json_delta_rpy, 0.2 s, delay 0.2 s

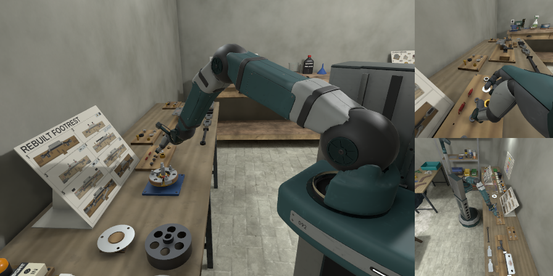R 80 -766 55, 51 -49 -71, -70 -71 -1, 19, tips 17 23 107, 17 71 107, 6 44 74. Base. Camera 491 140 508, -56 -73 -39, -78 62 -4

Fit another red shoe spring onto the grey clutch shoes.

{"arm": {"position": {"x": 1.3, "y": -10.8, "z": -5.0}}}
